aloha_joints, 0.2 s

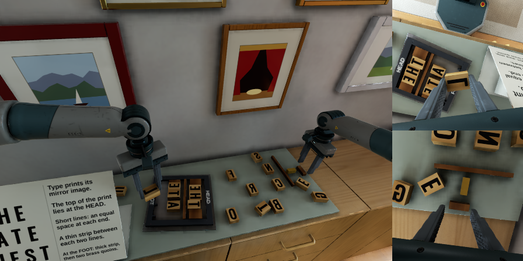R joints 61 64 -71 67 -99 78 -87, 617 -636 59, 0 0 -100, 100 -2 0, 58. L joints 95 23 -102 110 -86 80 -72, 537 53 194, -7 1 -100, -37 93 4, 49. Torso joints 892. Base. Camera 165 -20 716, 77 -16 -62, -20 -98 0
[1.664, 0.406, -1.782, 1.923, -1.501, 1.394, -1.260, 0.38, 1.073, 1.118, -1.245, 1.170, -1.723, 1.356, -1.516, 0.45, 0.892, 0.000, 0.000, 0.000]

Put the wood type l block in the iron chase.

[1.574, 0.327, -1.829, 1.897, -1.627, 1.332, -1.493, 0.32, 1.074, 1.118, -1.245, 1.170, -1.723, 1.356, -1.515, 0.45, 0.892, 0.000, 0.000, 0.000]
